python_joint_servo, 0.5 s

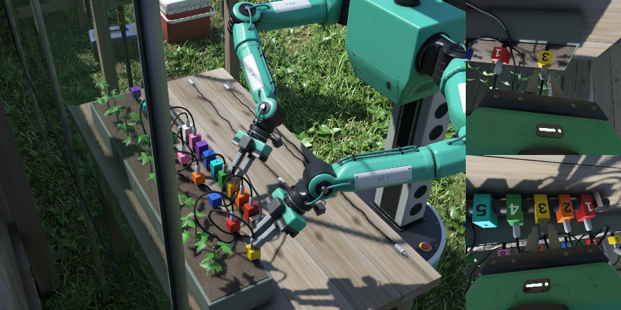R joints 94 7 -112 86 45 -54 87, 709 98 88, 68 21 -70, -29 96 0, 19. L joints 91 54 -98 77 80 -39 18, 817 412 162, 70 -14 -70, 20 98 0, 19. Torso joints 589. Base. Camera 1281 1196 1123, -36 -70 -61, -88 47 -1
right.servo_j([1.641, 0.122, -1.959, 1.509, 0.789, -0.950, 1.510])
right.gripper.move(0.019)
left.servo_j([1.596, 0.948, -1.711, 1.346, 1.391, -0.682, 0.310])
left.gripper.move(0.019)
torso.move(0.589)
base.move(0.000, 0.000, 0.000)

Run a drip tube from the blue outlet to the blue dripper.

right.servo_j([1.712, 0.178, -1.962, 1.657, 0.840, -1.007, 1.515])
left.servo_j([1.638, 1.029, -1.736, 1.481, 1.359, -0.729, 0.343])
torso.move(0.590)
